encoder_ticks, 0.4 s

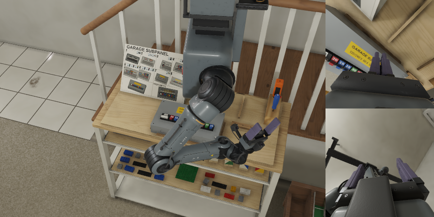R joints -43 23 -21 130 44 73 143, 240 -246 580, 38 0 92, 73 61 -30, 94. L joints -40 70 -67 122 26 -45 -6, -58 310 129, 0 0 -100, 93 36 0, 8. Torso joints 715. Base. Camera 14 -1198 1625, -12 68 -72, 99 14 -3
1559,2305,1811,3532,2551,2873,3674,94,1588,2846,1289,3434,2343,1541,1980,8,715,0,0,2048

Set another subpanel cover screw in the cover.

1557,2306,1811,3532,2551,2873,3673,94,1587,2846,1289,3434,2343,1541,1980,6,715,1,2,2089
